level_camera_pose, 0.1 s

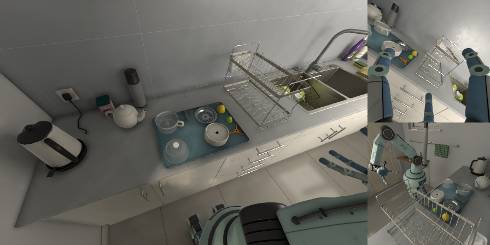R 528 413 221, -46 7 88, 88 -11 47, 142, tips 0 -82 147, 71 41 147, -71 41 147. Base. Camera 675, 0 77 63, 100 0 0
R632603305454507588588489547142t500500500i500500500m500500500 B500500500

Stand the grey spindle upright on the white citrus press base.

R628603308453516587586488549128t500512500i490494500m510494500
